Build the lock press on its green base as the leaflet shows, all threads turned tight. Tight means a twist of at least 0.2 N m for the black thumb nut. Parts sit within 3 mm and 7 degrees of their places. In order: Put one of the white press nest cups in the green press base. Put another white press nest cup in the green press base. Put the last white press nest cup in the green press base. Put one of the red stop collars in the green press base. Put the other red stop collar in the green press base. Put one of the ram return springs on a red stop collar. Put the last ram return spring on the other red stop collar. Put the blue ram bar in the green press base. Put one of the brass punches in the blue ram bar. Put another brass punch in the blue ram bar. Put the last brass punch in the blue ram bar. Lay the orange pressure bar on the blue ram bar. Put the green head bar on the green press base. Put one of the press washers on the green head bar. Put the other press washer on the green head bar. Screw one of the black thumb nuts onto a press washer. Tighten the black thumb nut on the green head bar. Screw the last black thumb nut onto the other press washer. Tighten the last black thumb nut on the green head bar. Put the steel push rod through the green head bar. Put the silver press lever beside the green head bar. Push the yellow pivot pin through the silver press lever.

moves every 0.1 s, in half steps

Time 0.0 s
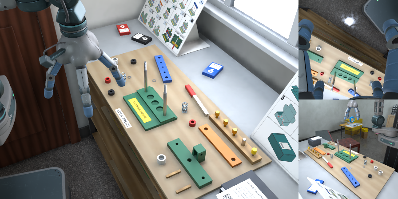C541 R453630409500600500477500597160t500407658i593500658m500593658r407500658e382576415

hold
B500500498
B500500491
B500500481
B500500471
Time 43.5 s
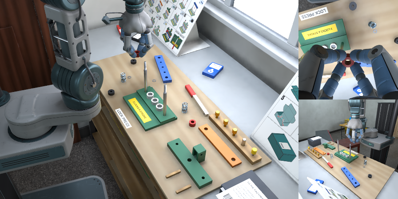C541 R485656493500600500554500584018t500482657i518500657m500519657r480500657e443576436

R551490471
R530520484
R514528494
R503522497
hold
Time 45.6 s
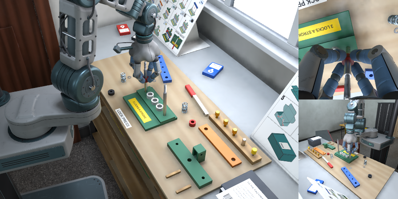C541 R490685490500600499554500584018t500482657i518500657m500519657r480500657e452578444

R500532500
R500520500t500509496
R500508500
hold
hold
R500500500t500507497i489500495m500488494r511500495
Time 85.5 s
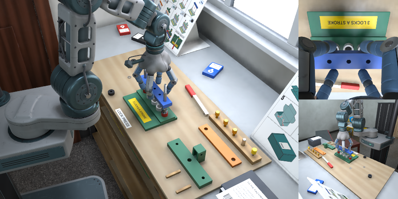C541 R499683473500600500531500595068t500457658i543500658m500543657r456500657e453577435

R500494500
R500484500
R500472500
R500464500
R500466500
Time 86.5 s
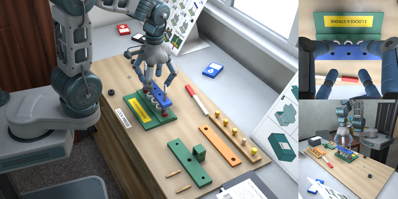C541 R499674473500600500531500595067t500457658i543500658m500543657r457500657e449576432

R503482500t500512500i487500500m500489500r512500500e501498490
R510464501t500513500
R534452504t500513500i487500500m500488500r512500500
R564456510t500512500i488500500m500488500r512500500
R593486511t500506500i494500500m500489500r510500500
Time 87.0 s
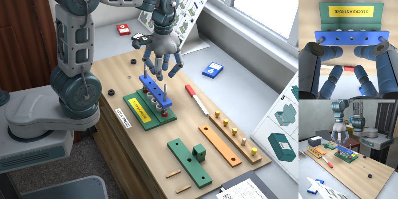C541 R508665474500600500531500595034t500475658i527500658m500528657r472500658e452577433

R609520508500498500500t500505499i494500499m500495500r505500500
R616540495i498500499
R615544481t500505498i493500497m500496498r505500498
R610542460t500499500i499500500m500499500r501500500
R602542444500498497500t500502499i496500498m500495498r505500498
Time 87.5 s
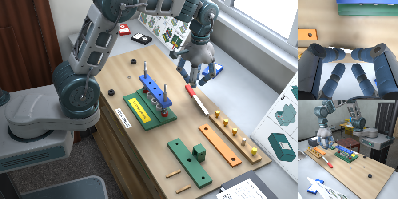C541 R537675469499600500530501596025t500478657i521500656m500523657r478500657e474585441

R593542431t500504498i493500497m500492497r508500497
R582540426t500506498i492500496m500491496r509500496
R564540433i494500498
R546538450t500495502i507500503m500506503r493500503
R523536475t500494503i508500504
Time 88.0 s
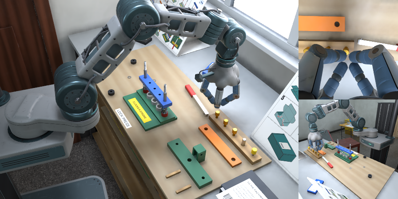C541 R553685454499600500529500596018t500480656i518500655m500518655r482500655e488595436

R508530491
R501516499
R500504500
hold
hold
R500516500
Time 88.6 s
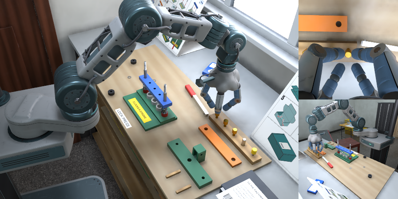C541 R554688454500600500529500596026t500477658i522500657m500522657r477500657e489597436

R499532501
R497538500
R499530499
R500516500
R500506500
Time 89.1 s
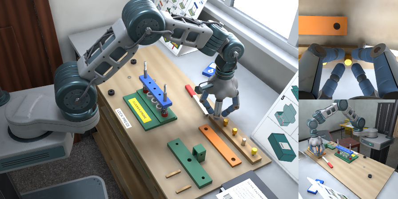C541 R554695454500600500529500596026t500477658i522500657m500522657r477500657e491599436

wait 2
R500500500
Rt500505500i496500500m500496500r505500500
R500500500500498500500
Rt500506500i496500500m500496500r505500500
Rt500506500i496500500m500496500r505500500
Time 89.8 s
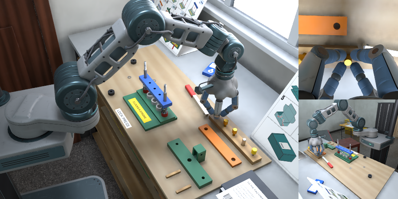C541 R554695454500600500528500596017t500482658i518500657m500519657r482500657e491599436

Rt500506500i496500500m500496500r505500500
Rt500501499i496500500m500496500r505500500
Rt500502499i499500500m500499500r502500500
Rt500506497i494500497m500493496r507500496
Rt500510495i488500493m500488493r512500492
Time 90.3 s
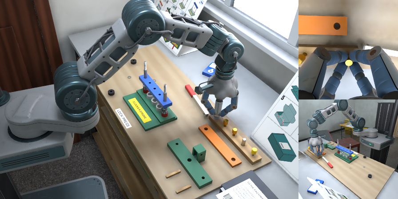C541 R554695454500600500528500596012t500486658i516500657m500517658r485500658e491599436

Rt500511494i485500491m500484491r516500490
R500490500i486500492r515500492
R500476500t500510495
R493452505
R479430511t500508496i489500494m500487494r512500494
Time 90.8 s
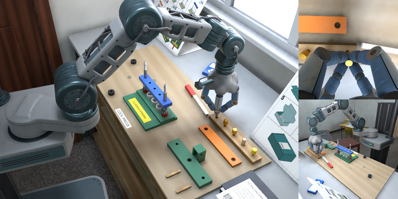C541 R553688454500600500528500596010t500487657i515500657m500516657r485500657e489597436

R452428523t500507497i491500496m500490495r510500495
R422442537500502500500i490500495m500489494r511500494
R404456545t500508496i489500494m500487493r512500493
R397462547t500510495i487500493m500485492r514500493
R396464549i486500492
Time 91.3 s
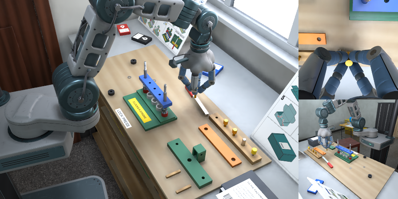C541 R531675464501600500529500596010t500487657i515500657m500516657r485500657e472584437

R395466550500502503500
R395466550r515500492
R396466549i487500493e436480487
R399466548
R400466547
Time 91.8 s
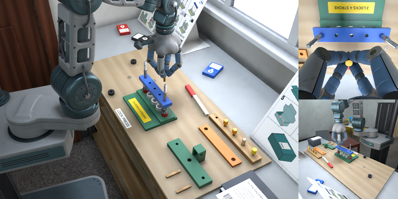C541 R505666477501600500530500595010t500487657i515500657m500516657r485500657e453577434

R417484541
R446518526500502503500
R474538514
R490536505t500509496i488500494m500486493r513500493
R496522502t500510495i487500493m500485492r515500492
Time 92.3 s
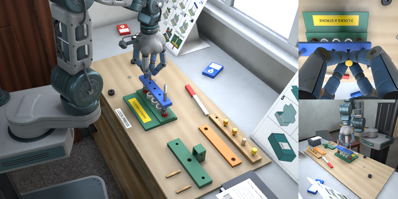C541 R494671482500600500531500595010t500487657i515500657m500516657r485500657e448576435

Rt500507497i491500496m500489495r510500495
R500502500
hold
Ri490500495
hold
R501504499
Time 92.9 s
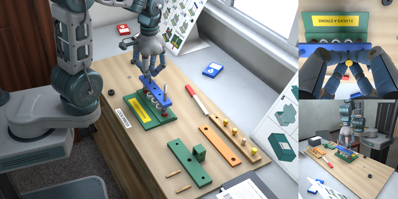C541 R494671482500600500531500595011t500487658i515500657m500517657r485500657e449576435

R501508499
R501512499
R500512500
R500512500
R500500500t500508496i489501494m500487494r512501494
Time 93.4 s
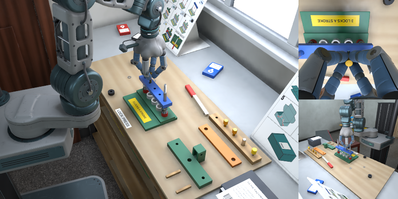C541 R494673481500600500531500595011t500487658i515500657m500517657r485500657e449576435

hold
hold
Rr511501494
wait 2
R499496499
R499494499
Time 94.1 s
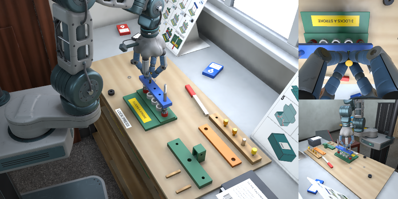C541 R494673481500600500531500595011t500487657i515500657m500517657r485500657e449576435

hold
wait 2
R500502500
R501506501
R501510501
R500510500
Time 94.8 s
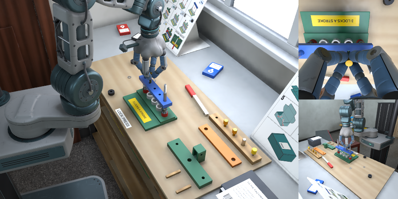C541 R495673482500600500531500595010t500487657i515500657m500517657r485500657e449576436

R499514499i488501494m500486492r512501494
R500500500t500509495i487501493m500485491r513501493
Ri486501492m500484491r513501493
Ri486501492r514501493
Ri486501493m500484492r514501493
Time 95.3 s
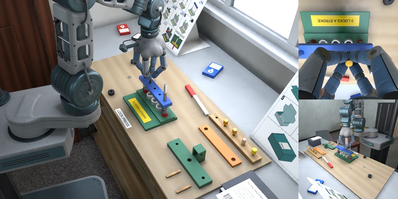C541 R495673482500600500531500595010t500487657i515500656m500516657r486500657e449576435

Ri486501493r514501493
hold
hold
R501502499
R501504499
hold
R500504500
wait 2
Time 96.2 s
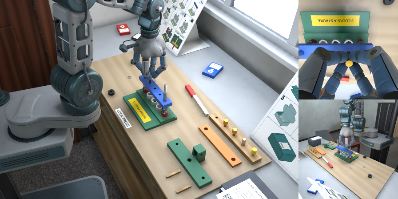C541 R495673482500600500531500595010t500487657i515500657m500516657r486500657e449576436

R500500500t500509496i486501493r513501493
Ri486501493r513501493
R503500500i486501493m500484491r513501493
R503498497i486501492r513501493
R501500499i486501492r513501493
R499502499i486501492r513501493
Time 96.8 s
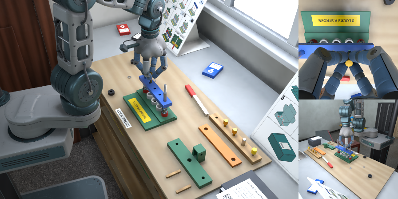C541 R495673481500600500531500595010t500487657i515500656m500516657r486500657e449576435

R499504501i486501493r514501493
R500506500t500506497i491501495m500488494r509501495
Rt500507497i489501495m500487494r510501495
R500504500t500508496i487501493m500485492r512501494
R497502500t500509495i486501492m500484491r514501493
R496500499i486501492r513501493
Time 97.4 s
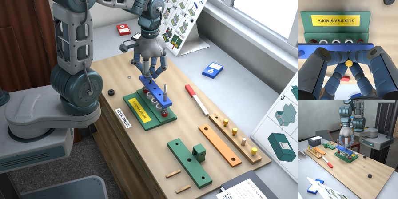C541 R495673481500600500531500595010t500487657i515500656m500516657r485500657e449576435

R497500500i486501493r513501494
R497498503t500509496i486501493r513501493
Rt500506498i491501496m500488495r509501496
R501500501i491501496r509501496
R501502499i490502495m500488494r509502496
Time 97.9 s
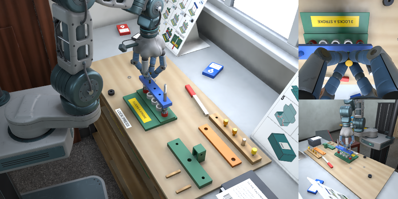C541 R494673482500600500531500595011t500487658i515500657m500517657r485500657e449576435

R501504499i490502495r509502496
R501504499i490502495r509502495
R500504500i490502495r509502495
R500504500i490502495r509502495
R500506500i490502495r509502496
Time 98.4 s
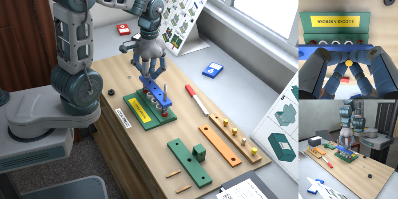C541 R494674481500600500531500595011t500486658i515500657m500516657r485500657e449576436

R500506500i490502495r509502496
R500504500i490502495r509502496
R500504500i490502495r509502495
R500504500i490502495r509502495
R500504500i490502495r509502495
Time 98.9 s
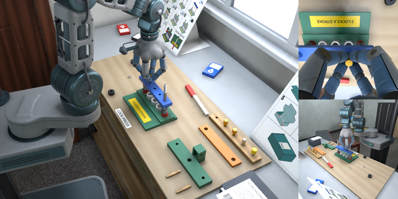C541 R494676481499600500531500595011t500486658i515500657m500516657r485500657e450576436

R500504500i490502495r509502496
R500504500t500507496i490502495r509502496
R500504500i490502495r509502496
R500504500i490502495r509502495
R500506500i490502495r509502495
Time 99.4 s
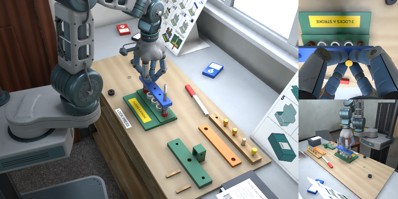C541 R494677481500600500531500595011t500487657i515500657m500517657r485500657e450577437

Ri490502495r509502496
R499504499t500506497i490502495r509502496
R499504499i490502495r509502496
R500504500i490502495r509502496
R501504501i490502495r509502496
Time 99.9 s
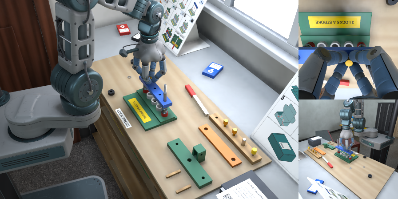C541 R494678481499600500531500595011t500486657i515500657m500517657r485500657e451577437

R500504500i490502495r509502496
R500504500i490502495r509502495
R500506500i490502495r509502495
Ri490502495r509502495
R500504500i490502495m501487493r509502496
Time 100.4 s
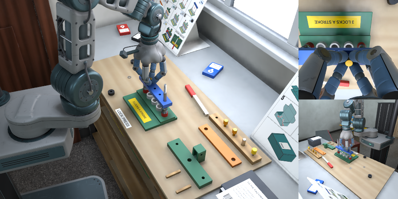C541 R494679481499600500531500595011t500486657i515500657m500516657r485500657e451577438

R500504500i490502495r509502496
R500504500i490502495m501487493r509502496
R500504500i490502495m501487493r509502496
R500506500t500507497i489502495m501486493r510502495
R500506500497500500500t500508496i487502493m501484491r512502494
Rt500509495i486502492m501483490r513502493
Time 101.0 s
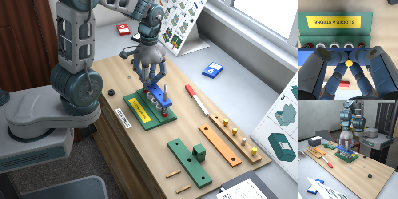C541 R494680481500600499531501595010t500487657i515500657m500516657r485500657e452577438

Rt500509496i486502493m501483491r513502493
Ri486502493m501483491r513502493
R500504500499500501500i486502493m501483491r513502493
Ri486502493m501483491r513502493
Ri486502493m501483491r513502494
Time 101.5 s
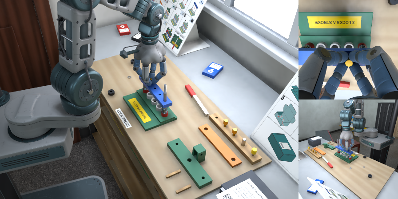C541 R494680482499600498531502595010t500487657i515500657m500516657r485500657e452577439

Ri486502492m501483491r513502493
R500500500i486502492m501483491r513502493
Ri486502492m501483491r513502493
Ri486502493m501483491r513502493
Ri486502493m501483491r513502493
Ri486502493m501483491r513502493
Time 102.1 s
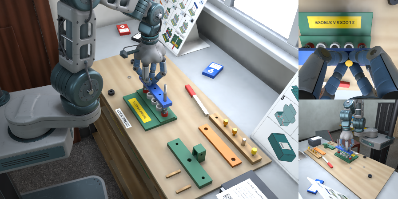C541 R494680482499600498531502595010t500487657i515500657m500516657r485500657e452577439

Rt500507496i489501494m501487493r510501495
Rt500502499i496500498m500496498r503500498
Rt500499500i501500500m500501500r499500500
Rt500497500i503500500m500503500r497500500
Rt500495500i505500500m500505500r495500500
Rt500491500i508500500m500508500r493500500
Rt500493500i505500500m500508500
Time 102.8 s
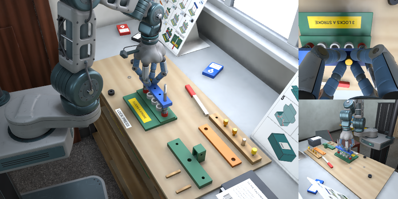C541 R494680482499600498531502595021t500481658i520500657m500521657r480500657e452577439

Rt500497500i502500501m500507501
Rm500505501
Rm500504501
R500496500r501500500
R500482500m500502501r501500500
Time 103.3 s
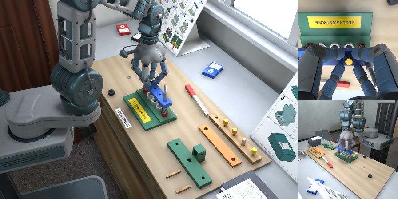C541 R494679481499600498531502595032t500478658i523500658m500528657r477500657e452577439

R506464497m500497500
R528448485m500494500
R552442469
R579454453
R596474442501498499500
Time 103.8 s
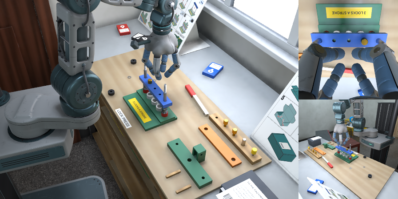C541 R507667474499600498531502595026t500478658i523500658m500523658r478500657e452577435

R608492436
R610502436
R608514436
R606524437
R605534439501498499500
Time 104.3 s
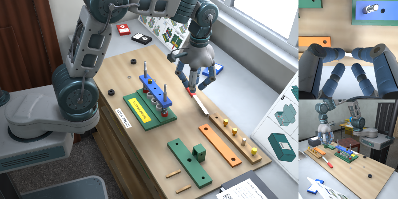C541 R534670458499600499530501595026t500478658i523500658m500523658r478500657e469582434

R602544439
R596552442
R591554448
R575552457501500496500
R555548469
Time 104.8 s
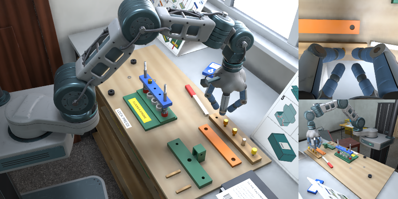C541 R557682444499600500529500596026t500478658i523500658m500523658r478500657e488595431

R529540483500500497500
R510532495
R501518501
hold
hold
hold
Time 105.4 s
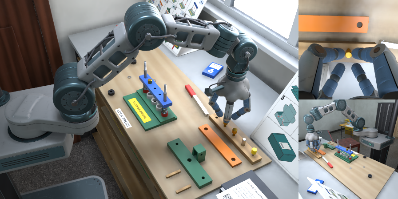C541 R559688443500600500529500596026t500478658i523500658m500523658r478500657e492599431

R499516501
R499532501
R499536501
R500528500
R500516500
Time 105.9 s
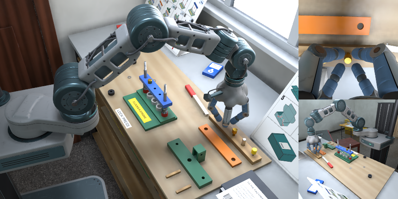C541 R559694443500600500529500596026t500478658i523500658m500523658r478500657e494601431

R500506500
hold
hold
Rt500505500i494500500m500495500r504500500
hold
Rt500505500i494500500m500495500r504500501
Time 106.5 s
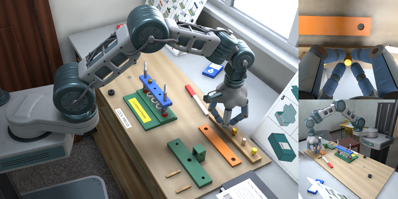C541 R559695443500600500529500596019t500481658i519500658m500520658r480500657e494601431

Rt500505500i494500500m500495500r504500501
Rt500505500i494500500m500495500r505500500
Ri494500500m500497500r506500500
Rt500503498i495500497m500495497r506500497
Rt500507496i489500493m500489494r511500494
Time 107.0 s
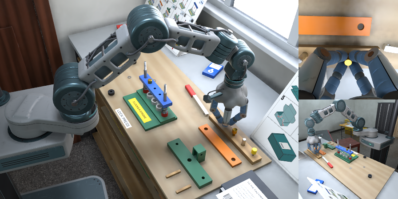C541 R559695443500600500529500596012t500485658i515500659m500516658r483500659e494601431

Rt500510494i484500490m500484491r516500490
hold
R500492500
R500476500
R495454509
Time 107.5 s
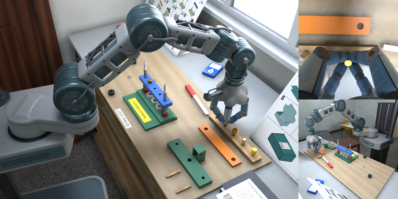C541 R559692443500600500529500596010t500486657i514500658m500515657r484500657e493601431

R483432522
R464430546
R442448569
R424468583
R416474583
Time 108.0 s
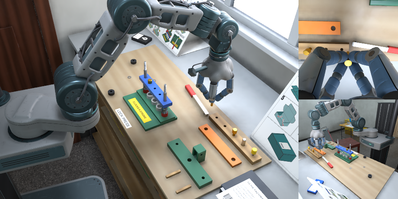C541 R546678458501600500529500596010t500486657i514500658m500515657r484500657e482590436

R410474575500502500500
R402474562
R395472550
R390472535500500503500e427468482
R388474522
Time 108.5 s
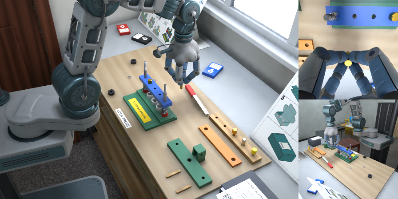C541 R519672472501600500530500596010t500486657i514500658m500515657r484500657e463580438

R389476509500502503500
R400482506
R420492505
R449506502
R477518501
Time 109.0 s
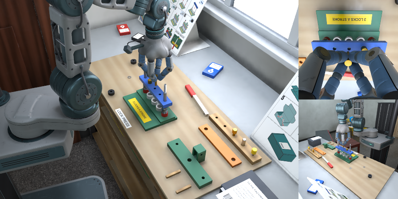C541 R499670473501600500531500595010t500486657i514500658m500515657r484500657e448576430

R494518500
R499510499
hold
hold
hold
R501502501
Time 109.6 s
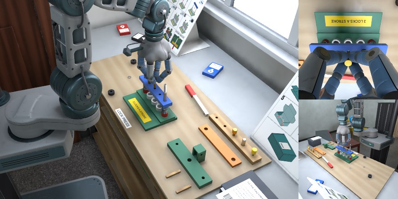C541 R498672473500600500530500595010t500486657i514500658m500515657r484500657e449576431

R501508501
R501510501
R501510501
R500510500
R500512500
